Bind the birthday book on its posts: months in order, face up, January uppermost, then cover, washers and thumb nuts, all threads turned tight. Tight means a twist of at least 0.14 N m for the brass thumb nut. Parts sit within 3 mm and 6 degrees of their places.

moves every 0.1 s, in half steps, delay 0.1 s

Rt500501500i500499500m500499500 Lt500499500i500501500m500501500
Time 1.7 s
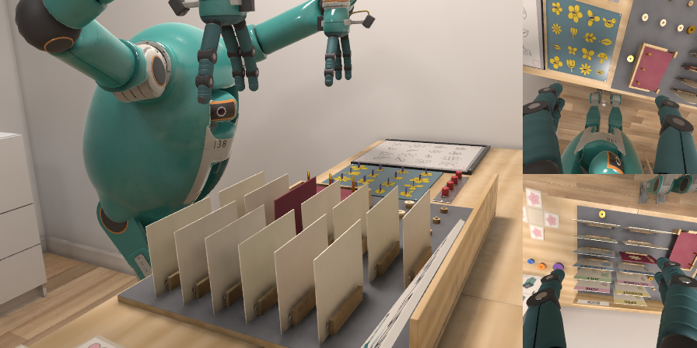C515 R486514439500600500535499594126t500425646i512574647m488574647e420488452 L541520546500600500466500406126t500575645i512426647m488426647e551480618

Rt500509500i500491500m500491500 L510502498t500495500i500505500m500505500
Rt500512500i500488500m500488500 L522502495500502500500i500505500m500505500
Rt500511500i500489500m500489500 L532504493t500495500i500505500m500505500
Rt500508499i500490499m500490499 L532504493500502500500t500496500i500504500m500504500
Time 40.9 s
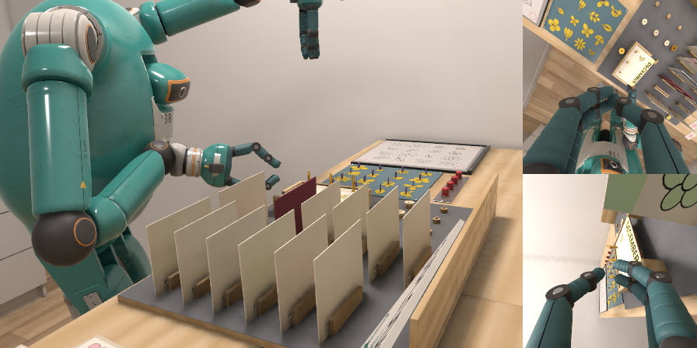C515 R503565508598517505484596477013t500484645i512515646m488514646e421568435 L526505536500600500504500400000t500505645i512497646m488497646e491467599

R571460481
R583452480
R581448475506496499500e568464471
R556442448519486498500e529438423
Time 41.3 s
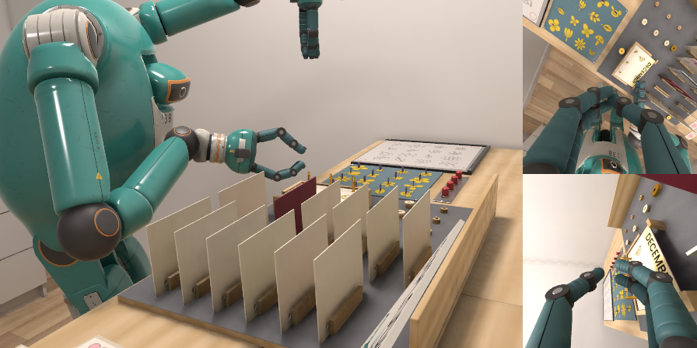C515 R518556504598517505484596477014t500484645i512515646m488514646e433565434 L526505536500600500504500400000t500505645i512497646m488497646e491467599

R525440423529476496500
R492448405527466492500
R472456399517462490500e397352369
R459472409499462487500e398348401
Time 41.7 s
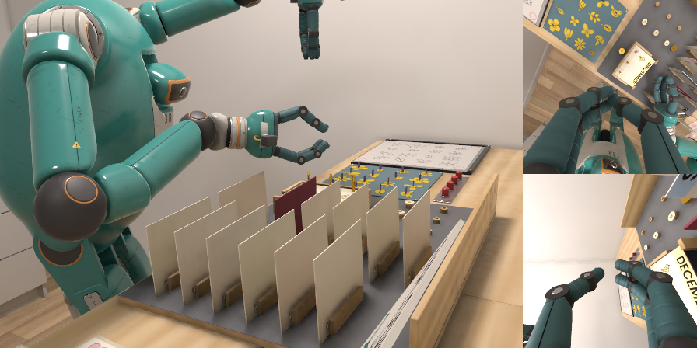C515 R525544488596511524490599492014t500484645i512515646m488514646e430546411 L526506536500600500504500400000t500505645i512497646m488497646e491467599

R454484422479462483500e397380441
R454496433468464484500e386454486
R454502437462468484500
R453506436459474481500
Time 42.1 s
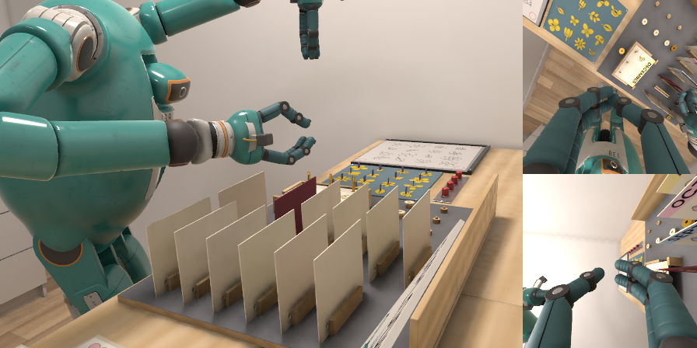C515 R515539471586506550504598480014t500484645i512515646m488514646e406521397 L526506536500600500504500400000t500505645i512497646m488497646e491467599

R455508435458474480500
R454506437459472481500
R453504440459470481500
R454504442459470481500
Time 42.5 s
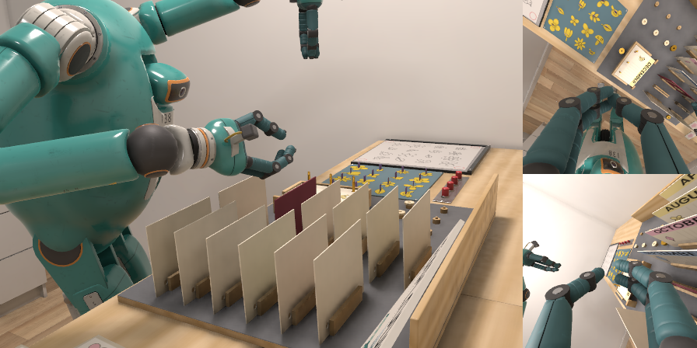C515 R503540455575515565526583451014t500484645i512515646m488514646e385536409 L526505536500600500504500400000t500505645i512497646m488497646e491467599

R454504442459470481500
R454502442457472482500
R454502442457472482500
R454504442459470481500
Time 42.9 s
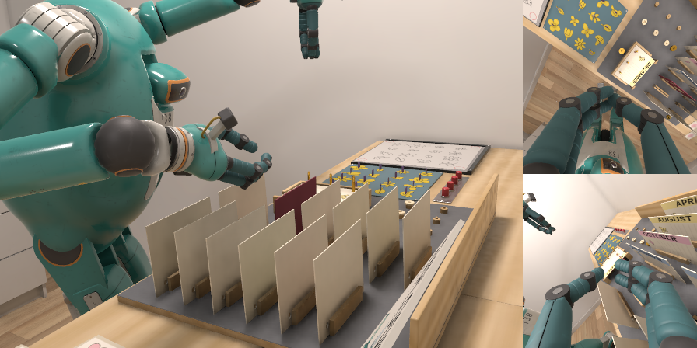C515 R494541444564526572546562436014t500484645i512515646m488514646e382535409 L526505536500600500504500400000t500505645i512497646m488497646e491467599

R454504442459470481500
R454502442459472481500
R454502442457472482500
R454504442457472482500
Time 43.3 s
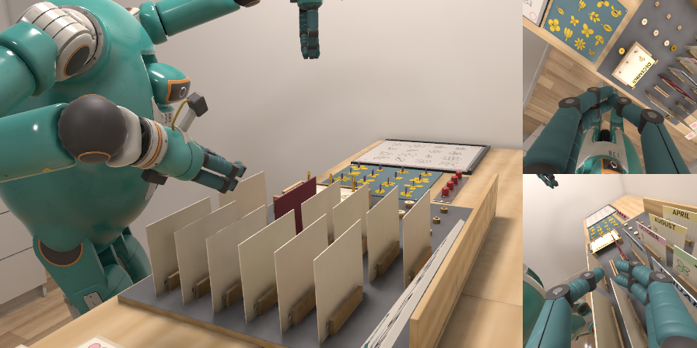C515 R483542431553541574567532433014t500484645i512515646m488514646e381530408 L526505536500600500504500400000t500505645i512497646m488497646e491467599

R454504442459470481500
R460516450462474484500e491480495
R468532459470480487500
R480538476481488493500
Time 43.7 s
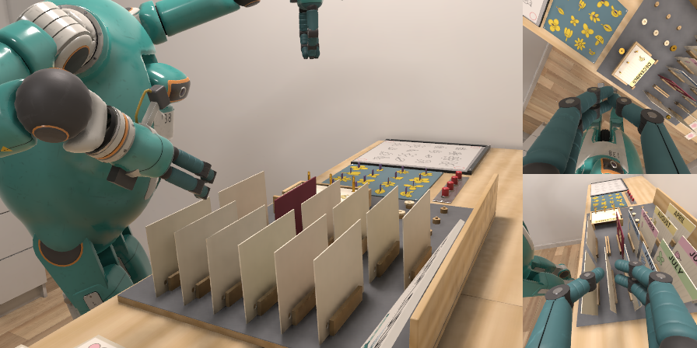C515 R473544418545557568583503444014t500484645i512515646m488514646e379526406 L526505536500600500504500400000t500505645i512497646m488497646e491467599

R491538491
R499526498
R503510501500500500500
hold
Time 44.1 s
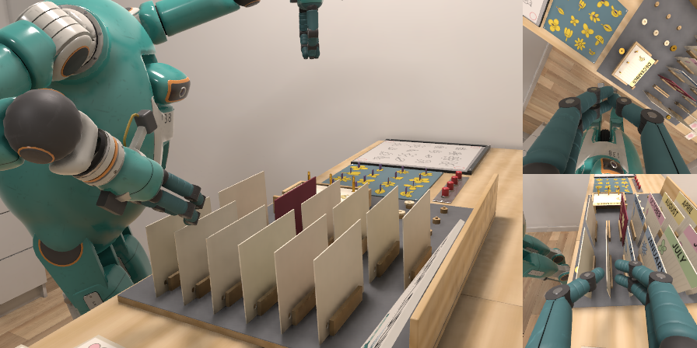C515 R470552415543561566585495448014t500484645i512515646m488514646e378528408 L526505536500600500504500400000t500505645i512497646m488497646e491467599

hold
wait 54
R498502501
R498512501
R498522501
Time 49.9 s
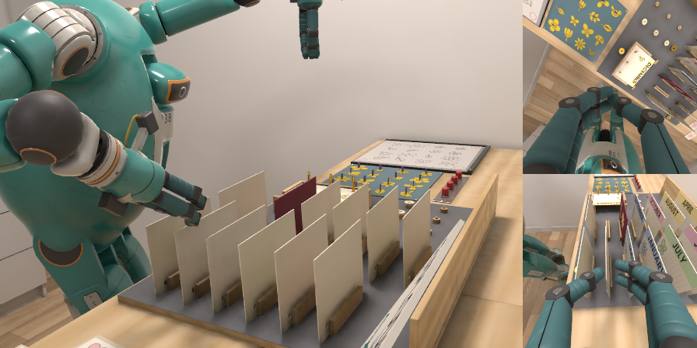C515 R470552415543562566585495448014t500484645i512515646m488514646e378528408 L526505536500600500504500400000t500505645i512497646m488497646e491467599

R499530498
R499532498
R500530500
R500524500t500503500i500497500m500497500
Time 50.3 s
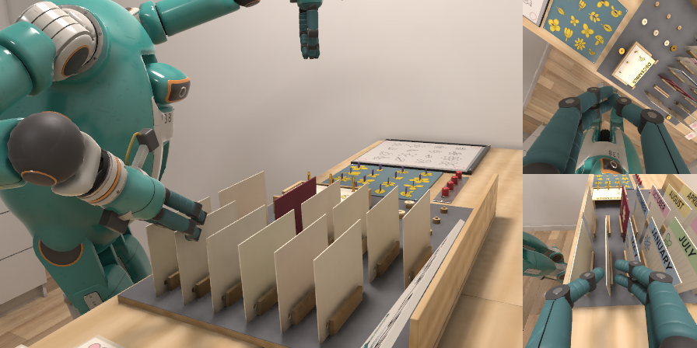C515 R470558415543561566585495448014t500484645i512515646m488514646e378530409 L526505536500600500504500400000t500505645i512497646m488497646e491467599

R500512500t500504500i500496500
Ri500496500m500496500
Rt500504500i500496500m500496500
Rt500504500i500496500
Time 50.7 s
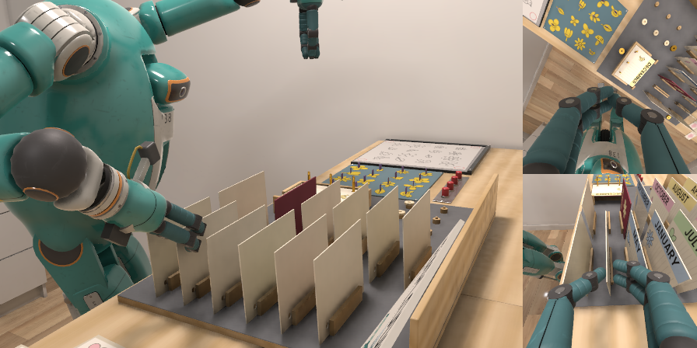C515 R470561415543561566585495448008t500487645i512512646m488512646e378532410 L526505536500600500504500400000t500505645i512497646m488497646e491467599

Rt500504500i500496500m500496500
Rt500504500i500495500m500496500
Rt500504500i500495500
Rt500501499i500499499m500500499
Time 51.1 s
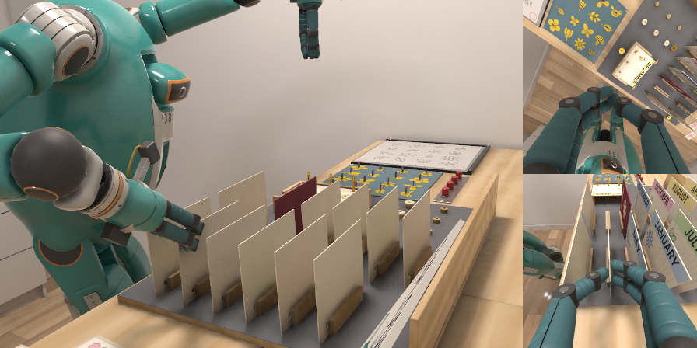C515 R470561415543562566585495448000t500491645i512508647m488508646e378532410 L526505536500600500504500400000t500505645i512497646m488497646e491467599

Rt500506497i500495497m500496498
Rt500511494i500492495m500492496
Rt500513494i500491496m500491496
R500498500i500491496
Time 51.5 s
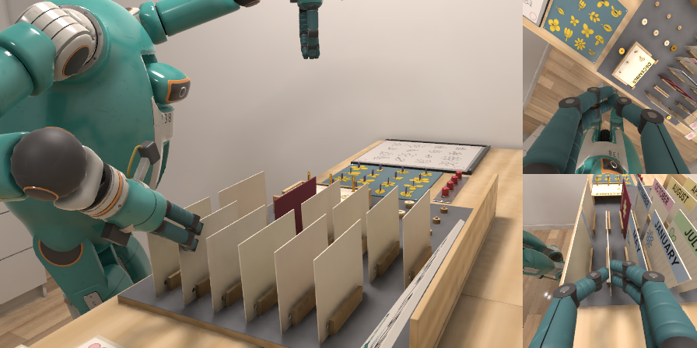C515 R470561415543562566585495448000t500492645i512507646m488507646e378532410 L526505536500600500504500400000t500505645i512497646m488497646e491467599

R500484500
R500464500
R498442501
R500424500
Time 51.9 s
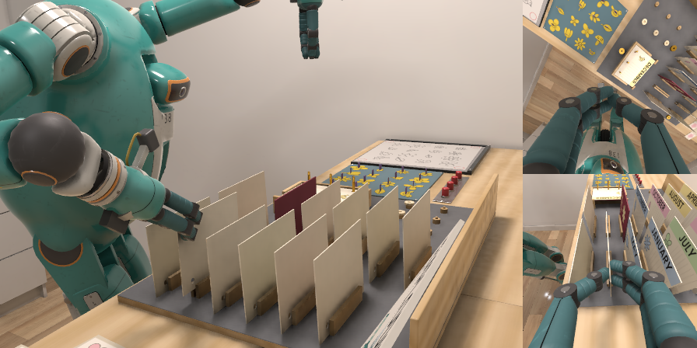C515 R470556415543562566585495448000t500493645i512507646m488507646e378530409 L526505536500600500504500400000t500505645i512497646m488497646e491467599

R500406500
R503398501
R514402511510504502500
R527418525521510504500
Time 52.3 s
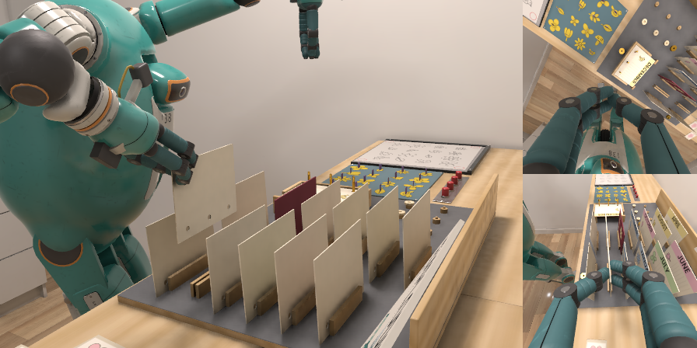C515 R471535415544561566585496448000t500493645i512507646m488507646e379522405 L526505536500600500504500400000t500505645i512497646m488497646e491467599

R545450541533518505500e514494492
R560480554542524505500
R564496559546526505500
R565502561547526507500
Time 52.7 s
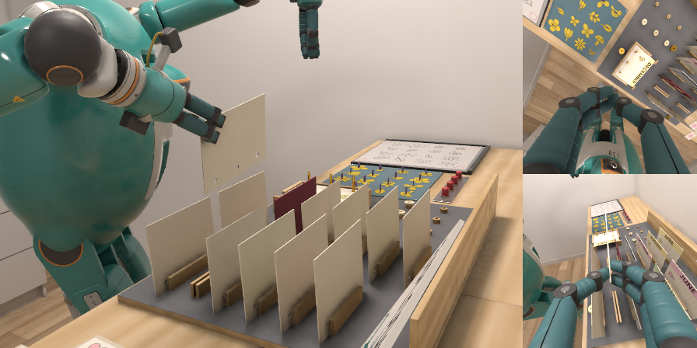C515 R481525425551545573577515437000t500493645i512507646m488507646e383520403 L526505536500600500504500400000t500505645i512497646m488497646e491467599

R564504563549526506500
R564504563549528506500
R564504563547528507500
R564504563547526507500
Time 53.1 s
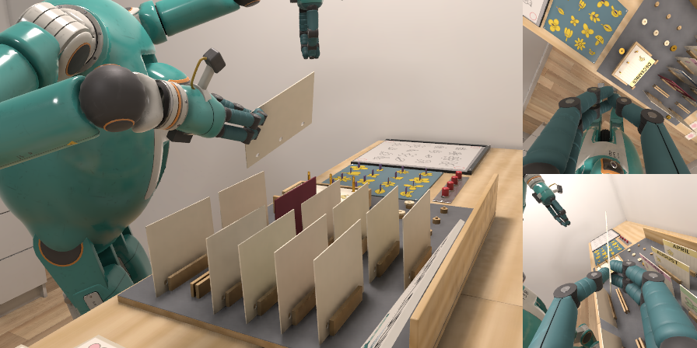C515 R498525441566518573560546435000t500493645i512507646m488507646e387532406 L526505536500600500504500400000t500505645i512497646m488497646e491467599

R564504563547526507500e521536512
R564504563547528507500e523526507
R565502565547528507500e534522502
R565504565545528508500
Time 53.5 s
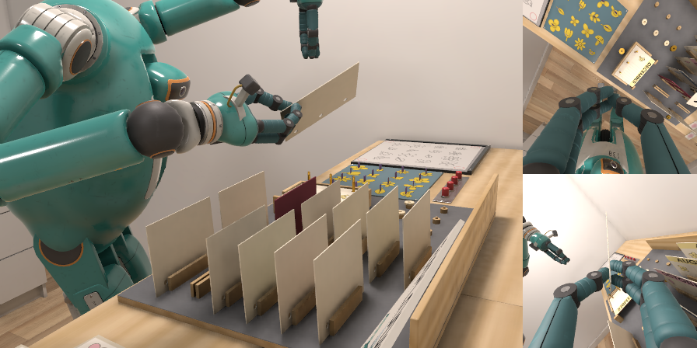C515 R510525453577500564546569444000t500493645i512507646m488507646e391537407 L526505536500600500504500400000t500505645i512497646m488497646e491467599

R563506570546528510500
R557508573546528510500
R550520581543530512500e604496488
R539534586536532517500e608530515
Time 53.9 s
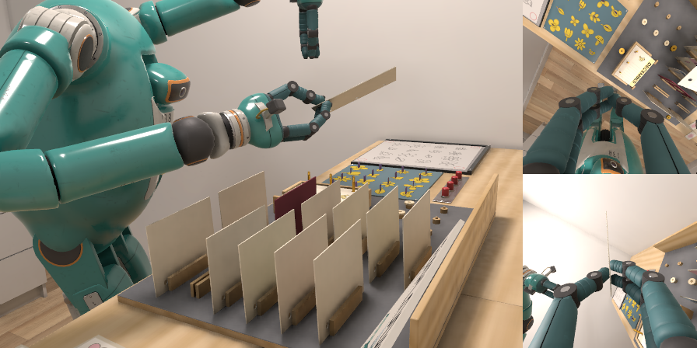C515 R526527470590486540529590467000t500493645i512507646m488507646e411538404 L526505536500600500504500400000t500505645i512497646m488497646e491467599

R525554594530532524500e601566549
R510568601523530527500e584594583
R497574605516528530500
R484578601511524530500
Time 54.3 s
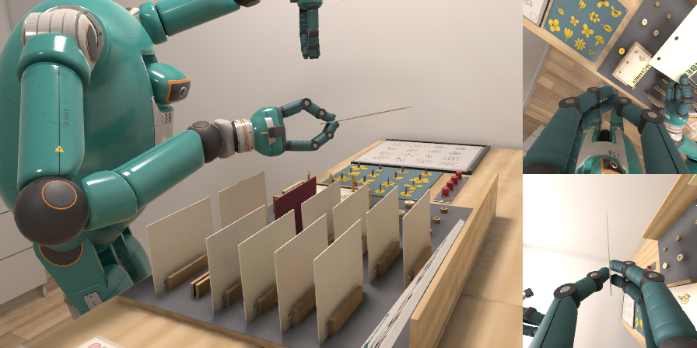C515 R529539489598496519508598480000t500493645i512507646m488507646e427551415 L526505536500600500504500400000t500505645i512497646m488497646e491467599

R465576582509518525500e484584615
R447572557506512517500
R434564534
R431554518501502502500
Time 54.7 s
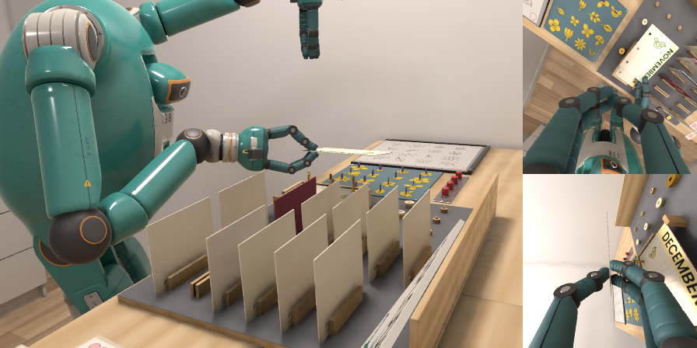C515 R520556505599511507490598486000t500493645i512507646m488507646e425569439 L526505536500600500504500400000t500505645i512497646m488497646e491467599

R446540507
R464526503
R481514502
hold
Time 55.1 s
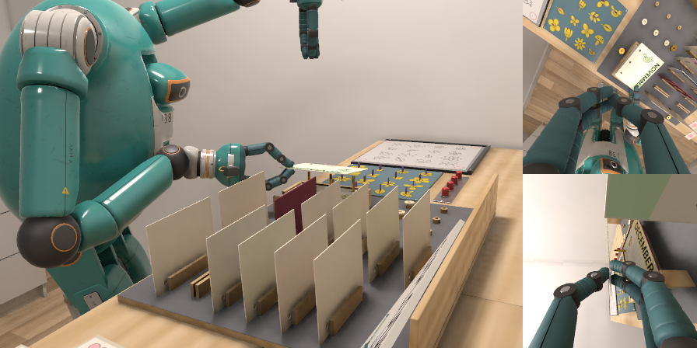C515 R509564507599511507490598486000t500493645i512507646m488507646e412571441 L526505536500600500504500400000t500505645i512497646m488497646e491467599

hold
hold
hold
hold
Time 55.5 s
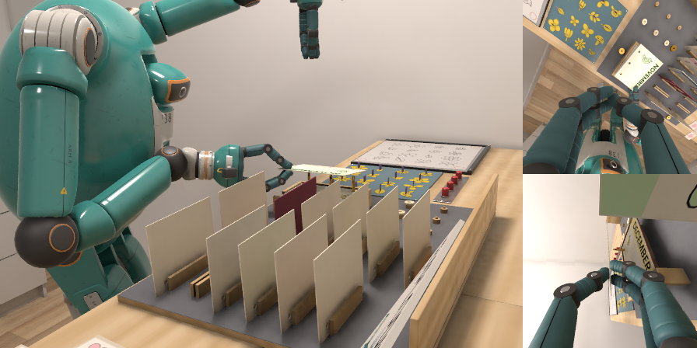C515 R509565507599511507490598486000t500493645i512507646m488507646e411571441 L526505536500600500504500400000t500505645i512497646m488497646e491467599

hold
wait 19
R500506496501496502500
R501512493499492503500
R502510495494494505500
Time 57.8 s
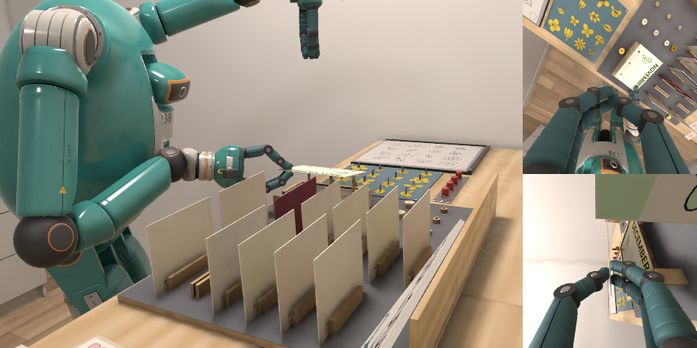C515 R509565506599512509489598485000t500493645i512507646m488507646e411570440 L526505536500600500504500400000t500505645i512497646m488497646e491467599

R502506499488498508500
R503504503488500508500
R505502502490500507500
hold
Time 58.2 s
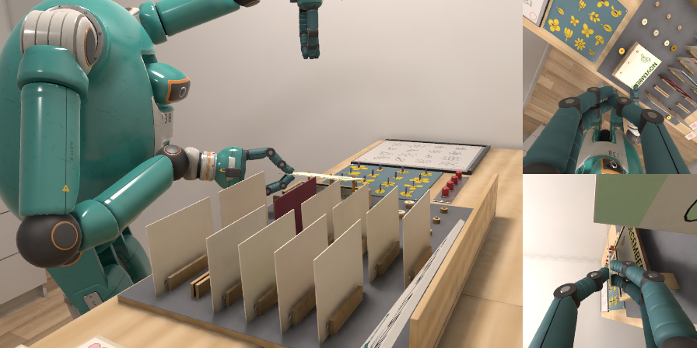C515 R510567506598518509484596478000t500493645i512507646m488507646e414569438 L526505536500600500504500400000t500505645i512497646m488497646e491467599

R500500500498500501500
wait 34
Rt500511495
Rt500505498i500496499m500496499
Rt500499500i500501500m500501500
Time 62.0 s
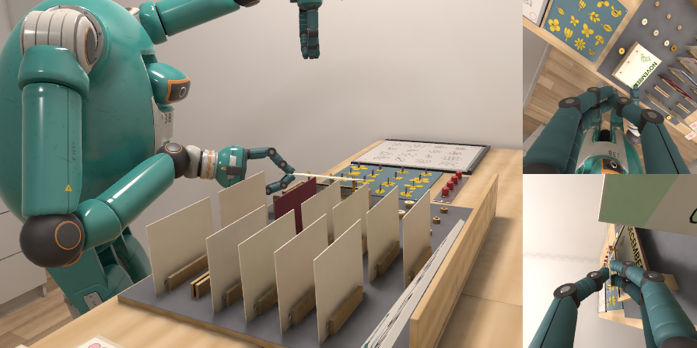C515 R510567506598519509484596476000t500493645i512507646m488507646e415569438 L526505536500600500504500400000t500505645i512497646m488497646e491467599

Rt500498500i500502500m500502500
Rt500497500i500503500m500503500
Rt500497500i500503500m500504500
Rt500495500i500504500m500504500
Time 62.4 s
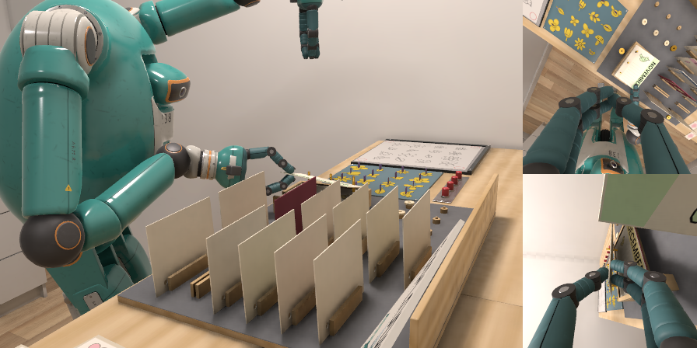C515 R510567506598519509484596476002t500490645i512509646m488508646e415569438 L526505536500600500504500400000t500505645i512497646m488497646e491467599

Ri500504500m500504500
Rt500497500
Ri500502500m500502501
Rt500499500
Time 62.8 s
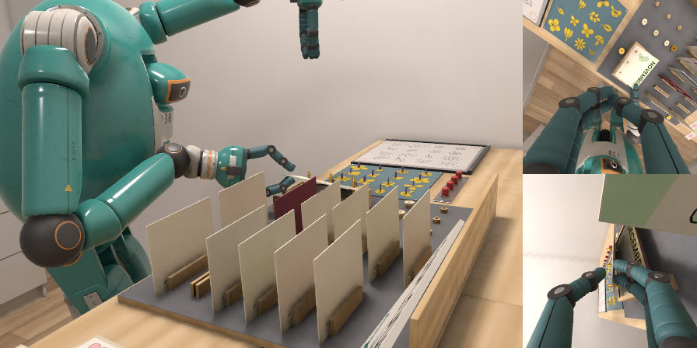C515 R510567506598519509484596476010t500486645i512513646m488513646e415569438 L526505536500600500504500400000t500505645i512497646m488497646e491467599

R495498502
R486498504
R477496504
R469496505e483500501
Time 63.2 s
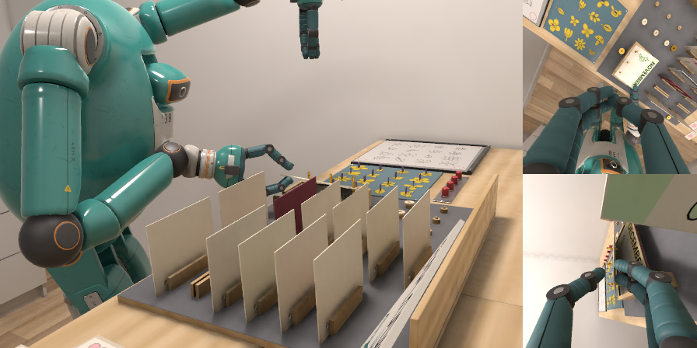C515 R509567507598519509484596476012t500485645i512514646m488514647e414569438 L526505536500600500504500400000t500505645i512497646m488497646e491467599

R472496506e483500501
R478498505t500499500i500501500m500501500e484500503
R496492502e498500501
R517486494e519500498
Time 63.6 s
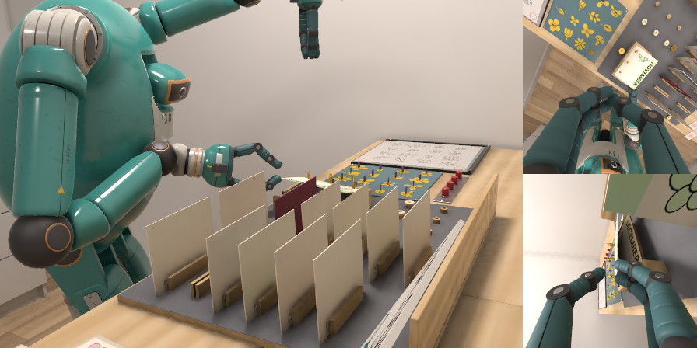C515 R503566508598519509484596476013t500485645i512514646m488514647e410569438 L526505536500600500504500400000t500505645i512497646m488497646e491467599

R543474487e543498494
R564464482e566494490
R579452480e580488488
R585448479497498499500e588480486
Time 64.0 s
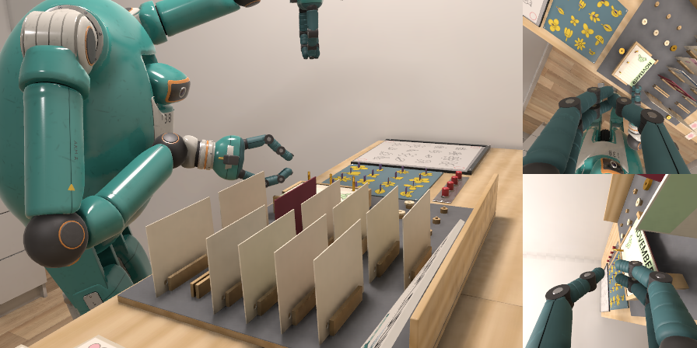C515 R513559505598519509484596476014t500484645i512515646m488515647e423568436 L526505536500600500504500400000t500505645i512497646m488497646e491467599

R572442470490490493500e574460455
R547436454480478485500
R524436441471470480500
R506444436468466477500
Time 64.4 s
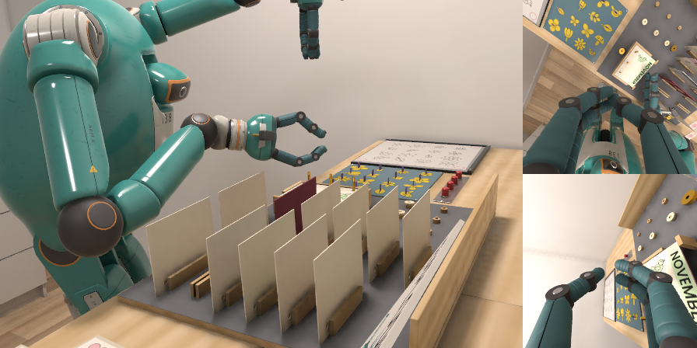C515 R526547498598514516491594468014t500484645i512515646m488515647e434560426 L526506536500600500504500400000t500505645i512497646m488497646e491467599

R499460435465464481500
R498476433462464484500e467348403
R499486430461466487500e468346424
R500496432459466488500e463374451
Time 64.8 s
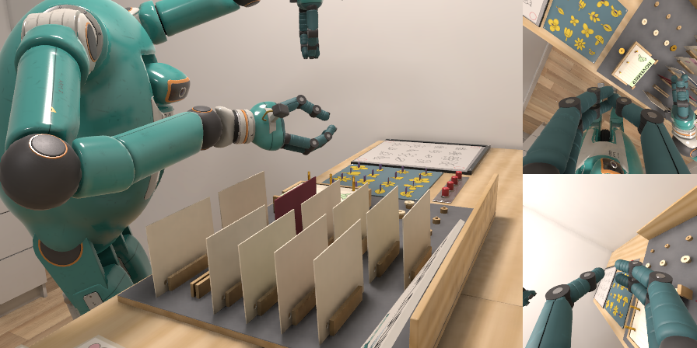C515 R527537484592508539516582445014t500484645i512515646m488515647e429530401 L526505536500600500504500400000t500505645i512497646m488497646e491467599

R500502432458464490500
R500506432459466492500
R499512430457466493500
R501512429456466491500
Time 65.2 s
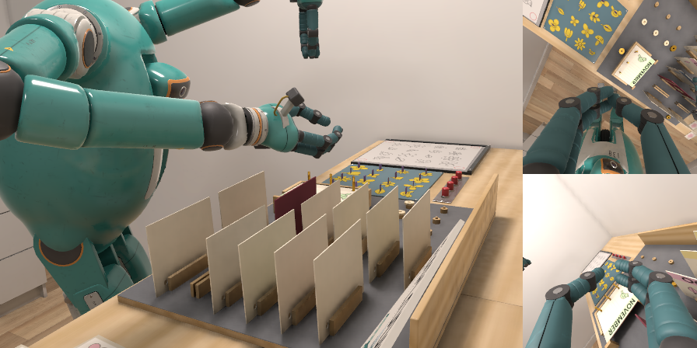C515 R527537470580516558539560430014t500484645i512515646m488515647e420511394 L526505536500600500504500400000t500505645i512497646m488497646e491467599

R502512431456466491500
R501512434459468492500
R501508434459468492500
R500510432457466493500
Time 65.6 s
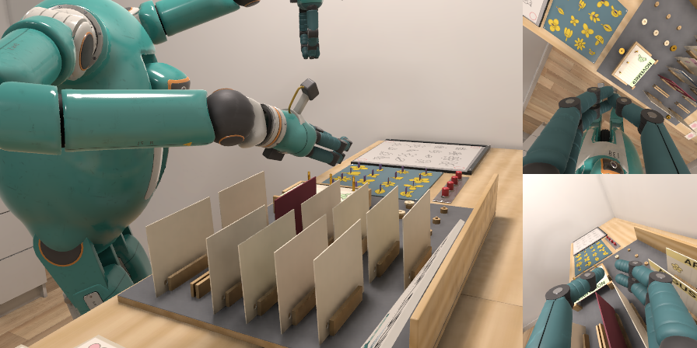C515 R527540454565533568560533427014t500484645i512515646m488515647e417514395 L526505536500600500504500400000t500505645i512497646m488497646e491467599

R500510432457466493500
R501510434457466493500e531468497
R500520441462470493500
R500534452469476494500
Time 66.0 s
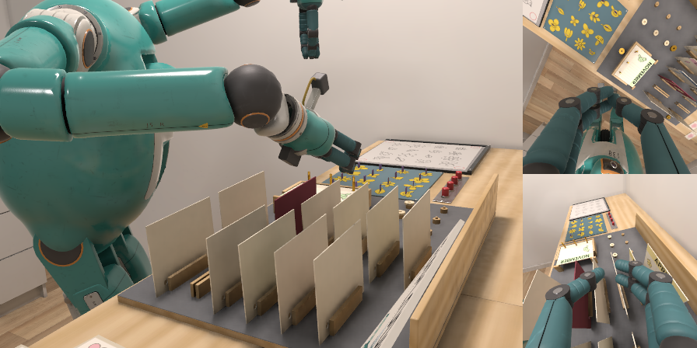C515 R526542439550552569579506438014t500484645i512515646m488515647e423510395 L526505536500600500504500400000t500505645i512497646m488497646e491467599

R501542469479484498500
R501538488491494500500
R500528500
hold
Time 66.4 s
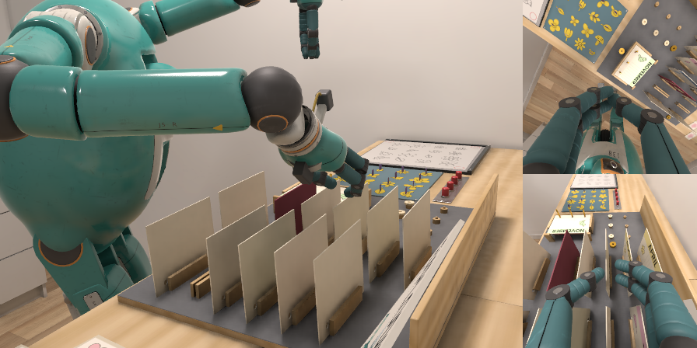C515 R527550432543561566586495449014t500484645i512515646m488515647e427511395 L526505536500600500504500400000t500505645i512497646m488497646e491467599

hold
hold
hold
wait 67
R500512500
